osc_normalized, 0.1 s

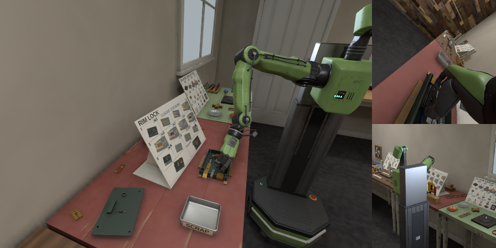R 485 -475 31, 4 -27 -96, 100 -2 5, 37, tips 14 11 124, 16 81 125, 7 45 62, -11 43 56. Base. Camera 1128 -439 550, -84 -29 -45, -34 94 3

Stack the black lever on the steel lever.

[0.000, 0.000, 0.000, 0.000, 0.000, 0.000, 0.54, 0.004, -0.024, 0.002, -0.004, 0.029, 0.004, 0.000, 0.000, 0.000, 0.000, 0.000, 0.000, 0.000, 0.000, 0.000]
